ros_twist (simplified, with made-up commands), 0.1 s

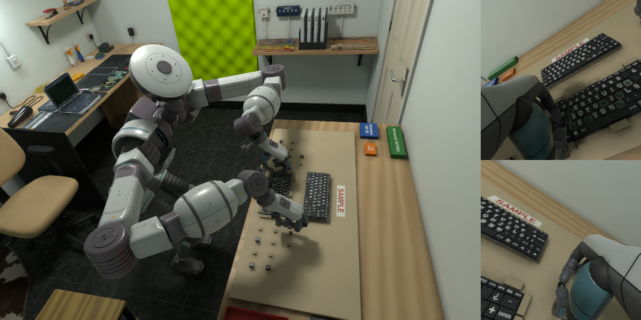R 702 -363 37, 0 0 -100, 99 -13 0, 0, tips 24 43 133, 27 72 135, 9 55 79. L 613 -87 39, -7 -1 -100, -100 -6 7, 4, tips 24 -41 133, 26 -77 136, 9 -54 93. Camera 780 -1047 964, -24 72 -65, 97 21 -11

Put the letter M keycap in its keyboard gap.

right_twist: {linear: {x: -0.047, y: 0.186, z: 0.017}, angular: {x: 0.00, y: 0.00, z: 0.00}}
right_gripper: {position: 0.000}
right_thumb: {thumb_x: 0.000, thumb_y: 0.000, thumb_z: 0.000}
right_index: {index_x: 0.000, index_y: 0.000, index_z: 0.000}
right_middle: {middle_x: 0.000, middle_y: 0.000, middle_z: 0.000}
left_twist: {linear: {x: -0.001, y: 0.153, z: 0.007}, angular: {x: -0.04, y: -0.03, z: 0.00}}
left_gripper: {position: 0.004}
left_thumb: {thumb_x: 0.000, thumb_y: 0.000, thumb_z: 0.000}
left_index: {index_x: 0.003, index_y: -0.001, index_z: -0.010}
left_middle: {middle_x: 0.000, middle_y: 0.000, middle_z: 0.000}
